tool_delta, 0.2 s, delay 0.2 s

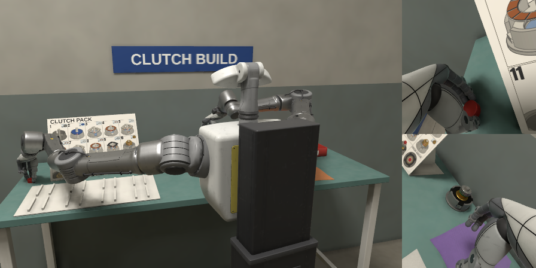R 43 411 1519, 0 100 0, -67 0 75, 65, tips 12 10 134, 26 92 135, 7 92 136, -11 44 71. L -781 547 1330, -1 100 1, 76 2 -65, 28, tips 15 -26 134, 25 -70 136, 7 -71 136, -11 -43 71. Base. Camera 564, 0 25 97, 100 0 0

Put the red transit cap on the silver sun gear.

R500500500500500500501t500500500i500500500m500500500r500500499 L500500500500500500483t501486497i499505498m500507498r500500497 B500500500
